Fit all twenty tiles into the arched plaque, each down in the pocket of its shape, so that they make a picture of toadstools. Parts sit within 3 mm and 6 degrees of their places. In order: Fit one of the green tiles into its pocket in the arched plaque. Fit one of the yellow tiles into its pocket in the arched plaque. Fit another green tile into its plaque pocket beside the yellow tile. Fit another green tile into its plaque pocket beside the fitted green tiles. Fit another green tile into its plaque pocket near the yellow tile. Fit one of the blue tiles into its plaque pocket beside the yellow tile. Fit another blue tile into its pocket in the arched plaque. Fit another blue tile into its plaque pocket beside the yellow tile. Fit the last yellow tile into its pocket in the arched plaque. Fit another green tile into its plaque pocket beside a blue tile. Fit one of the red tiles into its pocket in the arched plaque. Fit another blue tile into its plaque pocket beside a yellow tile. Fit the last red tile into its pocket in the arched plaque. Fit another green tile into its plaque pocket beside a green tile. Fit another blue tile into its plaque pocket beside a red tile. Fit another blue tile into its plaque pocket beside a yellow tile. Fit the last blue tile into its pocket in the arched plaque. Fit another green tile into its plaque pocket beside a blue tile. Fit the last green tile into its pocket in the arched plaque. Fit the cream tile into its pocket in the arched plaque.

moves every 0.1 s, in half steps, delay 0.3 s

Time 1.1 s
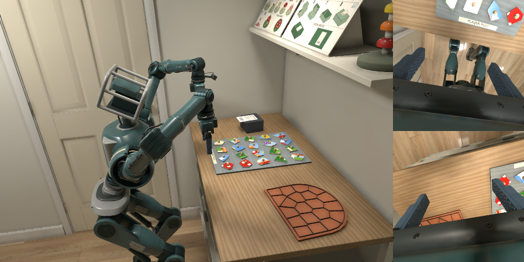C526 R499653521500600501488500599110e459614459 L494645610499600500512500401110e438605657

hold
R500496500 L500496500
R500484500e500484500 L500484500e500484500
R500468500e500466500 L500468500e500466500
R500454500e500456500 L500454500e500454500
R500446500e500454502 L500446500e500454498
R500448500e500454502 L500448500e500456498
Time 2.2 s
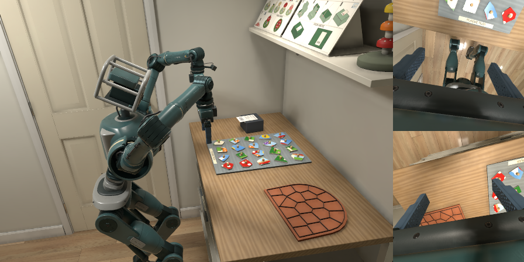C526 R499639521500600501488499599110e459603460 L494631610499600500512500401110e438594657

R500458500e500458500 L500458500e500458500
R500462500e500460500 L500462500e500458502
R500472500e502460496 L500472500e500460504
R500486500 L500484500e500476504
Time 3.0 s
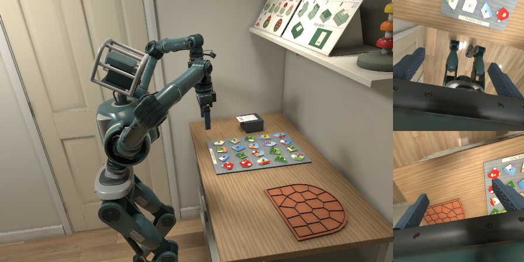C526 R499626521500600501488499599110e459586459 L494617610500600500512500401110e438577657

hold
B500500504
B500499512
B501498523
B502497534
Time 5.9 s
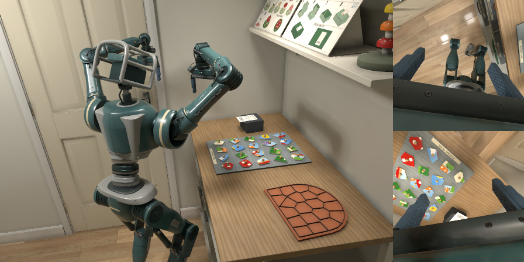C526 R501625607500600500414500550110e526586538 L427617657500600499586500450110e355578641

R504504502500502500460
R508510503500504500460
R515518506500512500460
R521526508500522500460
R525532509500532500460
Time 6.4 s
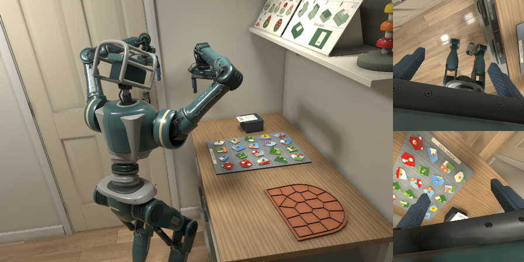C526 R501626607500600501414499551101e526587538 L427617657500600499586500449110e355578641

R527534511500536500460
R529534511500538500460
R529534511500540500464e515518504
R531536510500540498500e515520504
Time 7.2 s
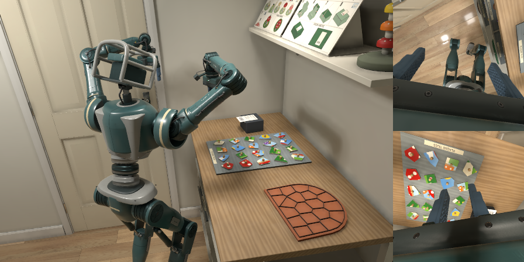C526 R512639611500600500446500584029e530592539 L427617657500600499586500449110e355578641

R529536511500540500500
R527536511502538500500
R527536511502538498500e511518505
R527536509500538498500e515526508
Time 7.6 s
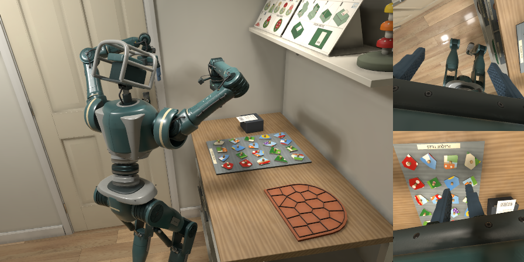C526 R518647614500600500472500596025e532595540 L427617657500600499586500449110e355578641

R527536511500538500500e513522509
R529538511500538500500e511520507
R529536511500538500500e513528509
R527536509500538500500
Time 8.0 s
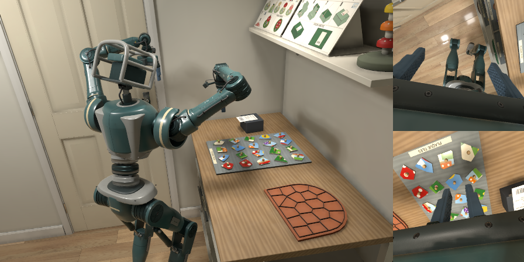C526 R524654616500600500500500600025e535600541 L427617657500600499586500449110e355578641

R527536511500540500500
R527536511500540500500
R529536511500538498500e509524509
R529536511500538498500e511528509
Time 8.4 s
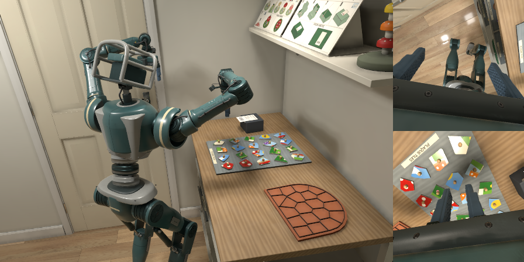C526 R530662618500600500528500596025e537605543 L427617657500600499586500449110e355578641

R529536511502538500500e507520509
R529534511502538500500
R531534510500538500500
R532532512500538500500
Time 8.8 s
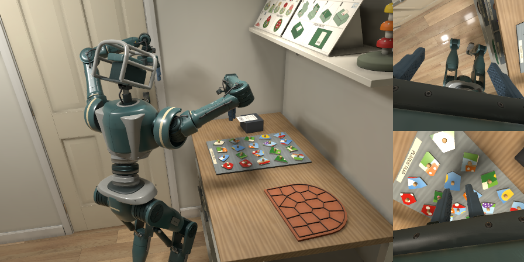C526 R535668620500600499551500586025e539609546 L427617657500600499586500449110e355578641

R534532512500540498500
R534530512500540498500e506526515
R534528514500538500500
R536528514500538500500
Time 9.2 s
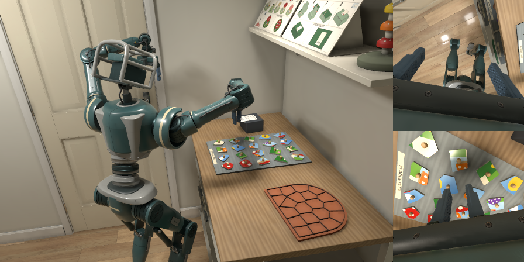C526 R543676623500600500575500566025e539612548 L427617657500600499586500449110e355578641

R536528514502538498500
R536530512502538498500
R534530512500538500500
R532532512500538500500
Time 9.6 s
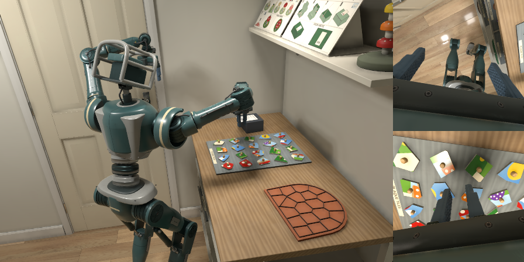C526 R550682626500600499591500542025e540616552 L427617657500600499586500449110e355578641

R529534511500538500500
R523534509500538498500
R517530508502534498500
R513522505502526500500
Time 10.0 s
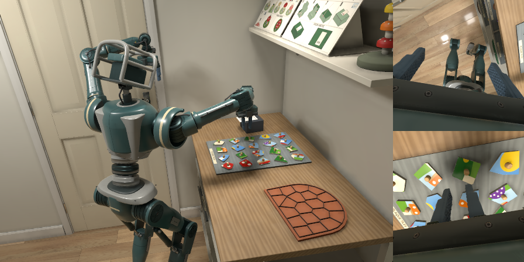C526 R557689628500600500599500515025e540619556 L427617657500600499586500449110e355578641

R506514501500516500500
R502506502500508500500
hold
hold
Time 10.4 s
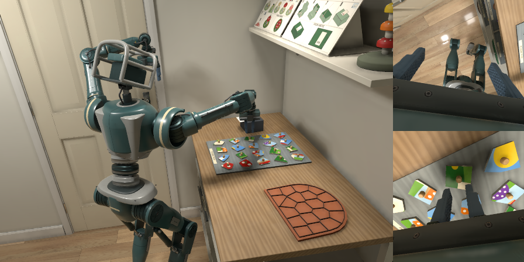C526 R561695630500600500600500493025e540623560 L427617657500600499586500449110e355578641

hold
R502520504
R503538506
R501542506
R500532502
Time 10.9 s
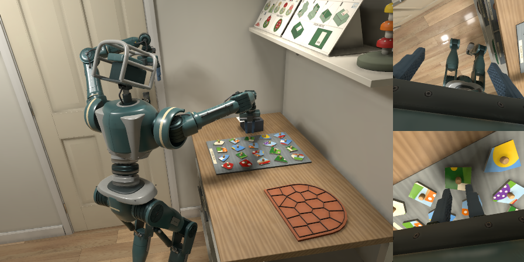C526 R561695630500600500600500491025e540623560 L427617657500600499586500449110e355578641

R500522500
R500512500
R500506500
hold
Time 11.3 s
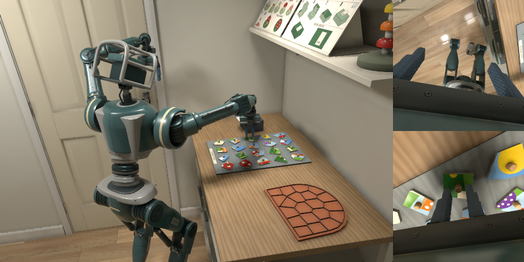C526 R561703631500600500600500491025e540627562 L427617657500600499586500449110e355578641

hold
R500500500500500500475
hold
hold
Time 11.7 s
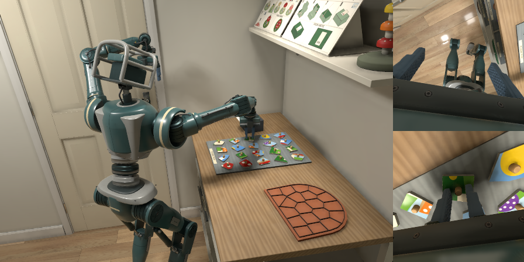C526 R561705631500600500600500491025e540628562 L427617657500600499586500449110e355578641

hold
hold
hold
hold
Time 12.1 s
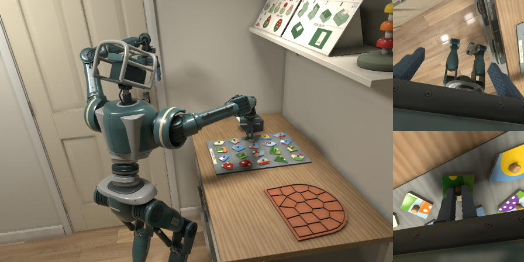C526 R561705631500600500600500491011e540628562 L427617657500600499586500449110e355578641

hold
R500488498
R501472492500498500500
R502456470500496500500
R506450445500494500500
R507454419500492500500
R509462402500490500500e518498393
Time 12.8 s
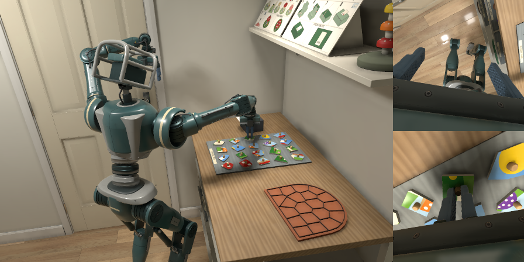C526 R561702630500600500600500491010e540626561 L427617657500600499586500449110e355578641

R510472394498488502500e513514390
R510480392498490502500e503514391
R509488390498490500500
R509490390498490500500
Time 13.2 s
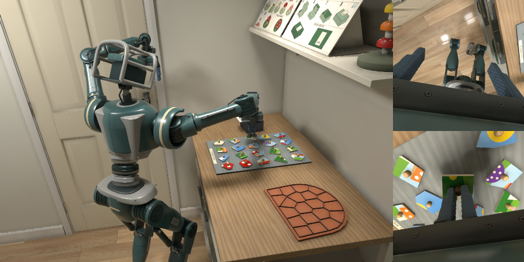C526 R562693615501600501600499497010e543623544 L427617657500600499586500449110e355578641

R509492390500488500500
R511494390500488500500
R511496390498490500500
R509498390498490502500
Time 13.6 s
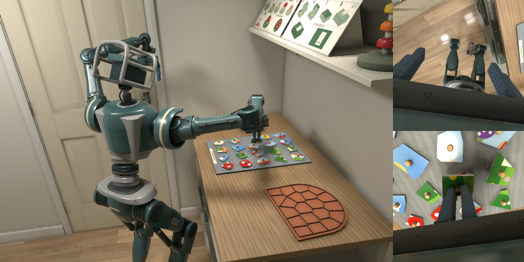C526 R565689592500600500600500505010e543627520 L427617657500600499586500449110e355578641

R509500390498490502500
R511500390498490500500
R511502390498488500500
R511504390500488500500
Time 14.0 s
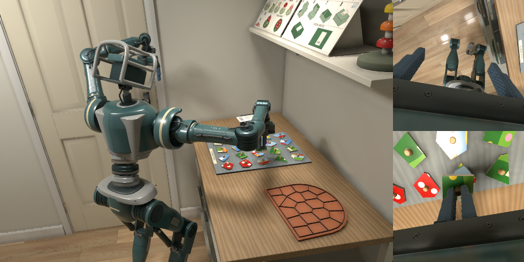C526 R567688569500600500599500513010e537638500 L427617657500600499586500449110e355578641

R511504390500490500500e447528446
R509504390498490500500e448506448
R509504390498490500500e448484448
R511504390498490500500e448480452
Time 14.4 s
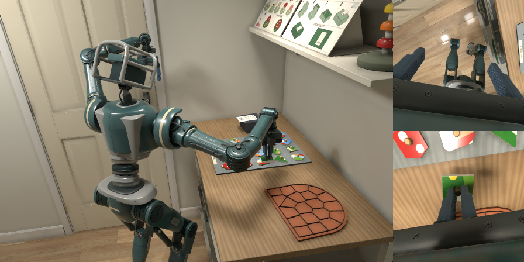C526 R569689546500600501598500521010e526649486 L427617657500600499586500449110e355578641

R511504390500488500500e451482459
R511504390500488500500e454484465
R509506390498490500500e456492471
R509506390498490500500e461498476
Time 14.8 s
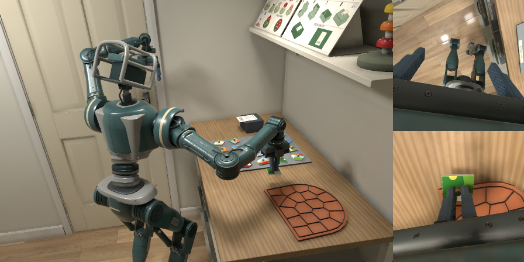C526 R571690523500600500596500528010e515648475 L427617657500600499586500449110e355578641

R509508390500488500500e468500482
R511508390500488500500e476498487
R511510390498490500500e481496490
R510512392498490500500e487496493
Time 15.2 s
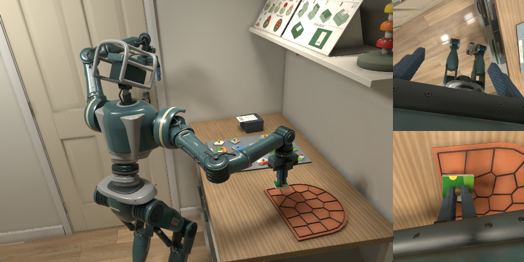C526 R573691503500600500594500535010e506646469 L427617657500600499586500449110e355578641

R509514402498490500500e492498497
R506516417500490500500e500500500
R505514443500492500500e502502502
R504510465
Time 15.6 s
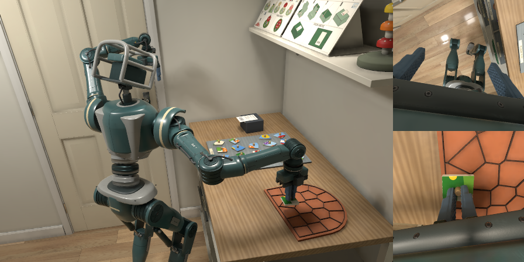C526 R576693477500600500590500543010e502646466 L427617657500600499586500449110e355578641

R502504486498498498500
hold
hold
R500500500
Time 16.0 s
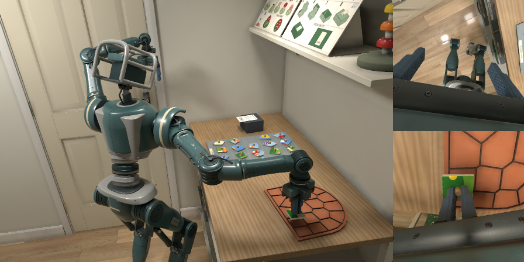C526 R577696463500600500588500548010e502646467 L427617657500600499586500449110e355578641

R500502500
R504510504500498500500
R509520507
R511526507
R509524507
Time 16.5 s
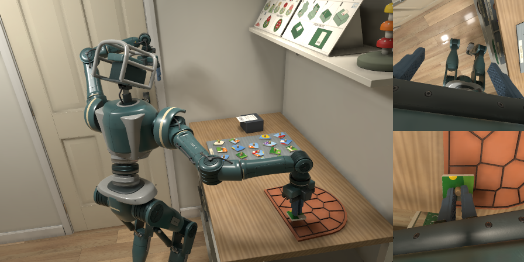C526 R577696463500600500588500548010e502646466 L427617657500600499586500449110e355578641

R504522504
R502522502
R500520500
R500516500
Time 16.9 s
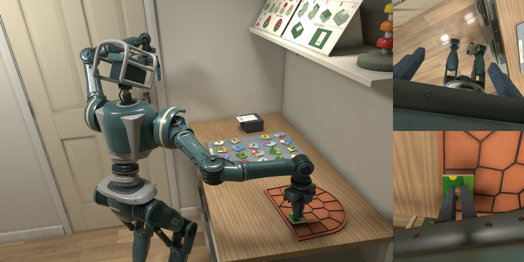C526 R579701464500600500587500549010e504647467 L427617657500600499586500449110e355578641

R500508500
hold
hold
R500502500500498502514
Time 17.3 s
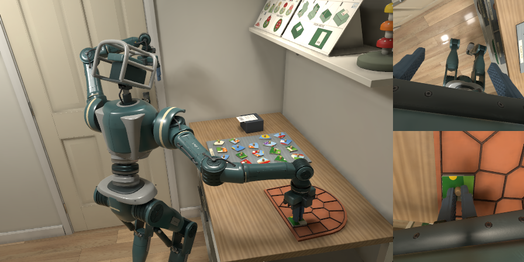C526 R579705464500600500587500549010e504648468 L427617657500600499586500449110e355578641

hold
hold
hold
R500498500
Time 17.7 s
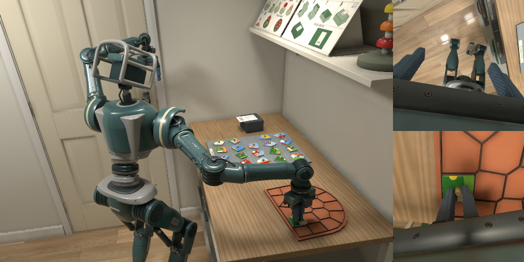C526 R579705464500600500587500549018e504648468 L427617657500600499586500449110e355578641

hold
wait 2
R500488502500502500500
R499474508500506500500e496498498
R497456527500514500500e498496498
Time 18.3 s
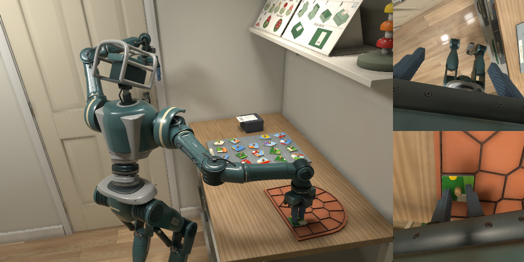C526 R579705464500600500587500549024e504648468 L427617657500600499586500449110e355578641

R494448549500522500500
R492454573500530500500
R491466592500536500500
R490476602500538500500e509504505
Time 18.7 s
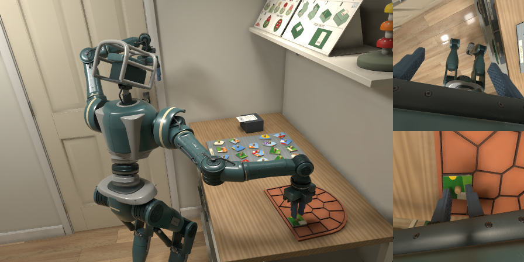C526 R579700467500600500589500545024e504647467 L427617657500600499586500449110e355578641

R490484606500538500500e513508509
R490490606502540500500e519506512
R490494606502540500500e526500515
R488498606500538500500e530500519
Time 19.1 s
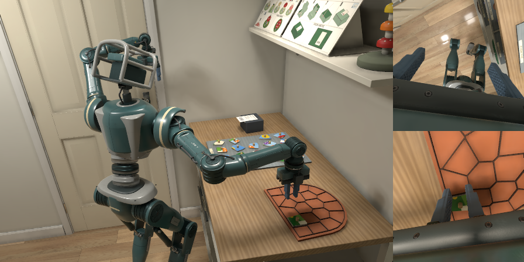C526 R577692484500600499597500523024e504646468 L427617657500600499586500449110e355578641

R488500606500538500500e535498522
R488502606502540500500e537498526
R490502604502540500500e542496531
R490504604500538500500
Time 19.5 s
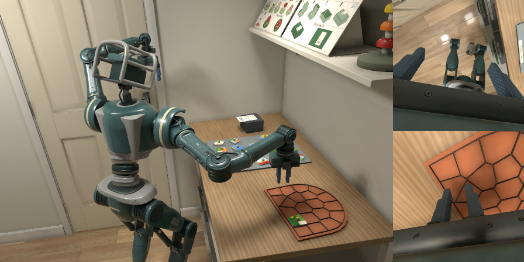C526 R574691507500600499600500495024e509647471 L427617657500600499586500449110e355578641

R490506606500538500500
R488506606502540498500
R488506606502540498500
R490508604500540500500
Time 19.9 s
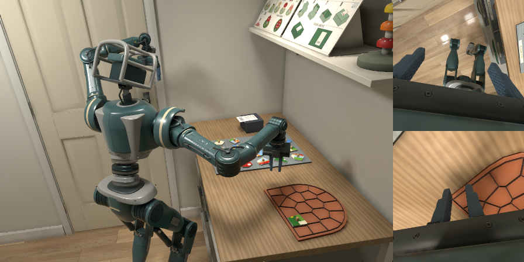C526 R572691529500600500595500468024e518645477 L427617657500600499586500449110e355578641

R490512602500538500500
R491514592500536500500
R491516580502534500500
R494514555502526500500
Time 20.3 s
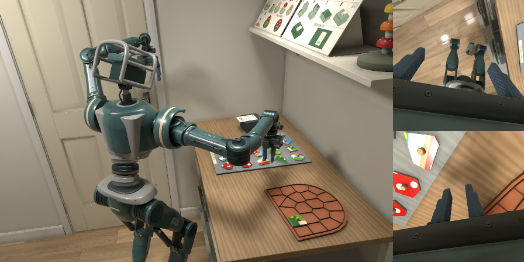C526 R570692551500600500582500442024e529641488 L427617657500600499586500449110e355578641

R498512532502516500500
R500506514500508500500
hold
hold
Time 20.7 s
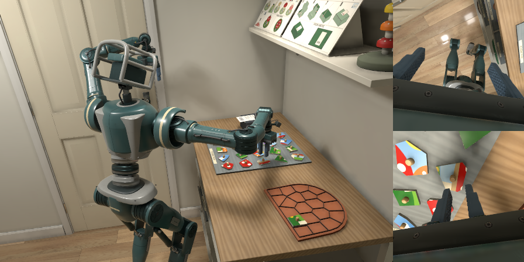C526 R568695567500600500566500425024e536638499 L427617657500600499586500449110e355578641

hold
hold
R502518502
R505536505
R504540504
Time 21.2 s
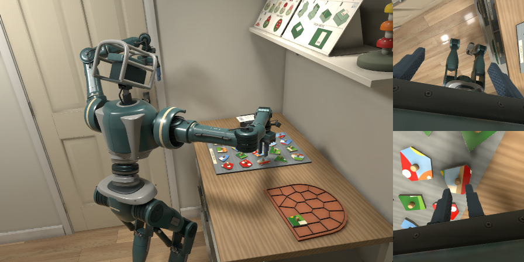C526 R568696569500600500563500423024e537638501 L427617657500600499586500449110e355578641

R502530502
R500520500
R500512500
hold
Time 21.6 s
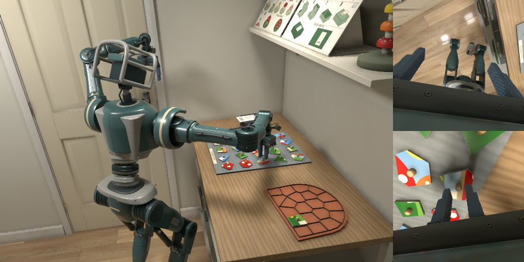C526 R568702570499600500563500423024e538638502 L427617657500600499586500449110e355578641

hold
R500500500502500500476
hold
R500502500500500500500
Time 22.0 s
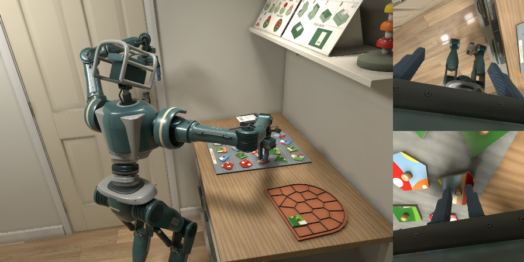C526 R568705570500600500563500423024e538638503 L427617657500600499586500449110e355578641

hold
hold
hold
R500492498
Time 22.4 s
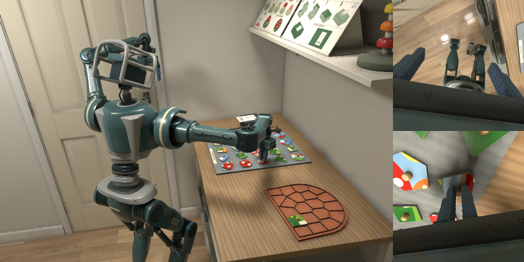C526 R568705570500600500563500423011e538638502 L427617657500600499586500449110e355578641

R502482496500496500500
R505466487500486500500
R507456473500478500500
R513456456500470500500
R517466442500464500500
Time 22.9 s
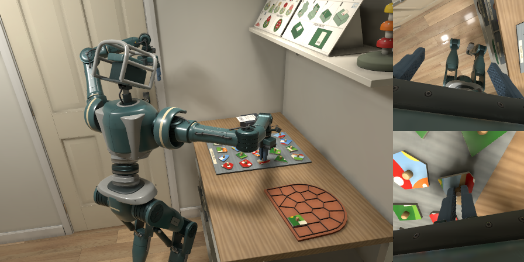C526 R569703570500600500564500423010e537638502 L427617657500600499586500449110e355578641

R520476433500462500500
R520484429498460500500e473516461
R522490427498460500500e472520465
R522494427500462500500
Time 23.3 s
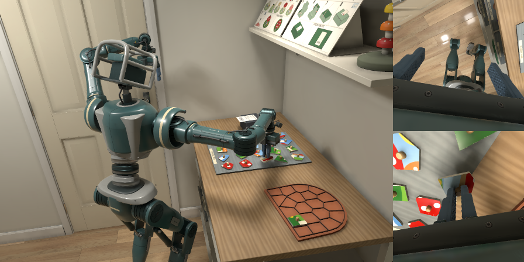C526 R571695561500600500579500438010e534639496 L427617657500600499586500449110e355578641

R522496427500462500500
R519500425498460500500
R522500427500460502500
R522500427500460502500
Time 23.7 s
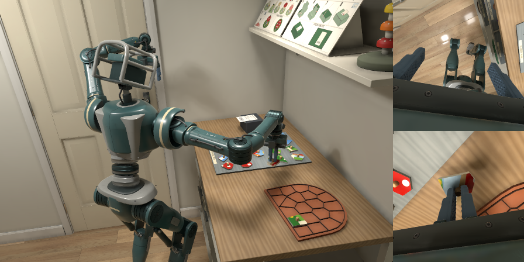C526 R576692546500600500593500463010e528642487 L427617657500600499586500449110e355578641

R522502427500462500500
R522504427498462500500e480512482
R522504427498460500500e484510486
R520506427500460500500
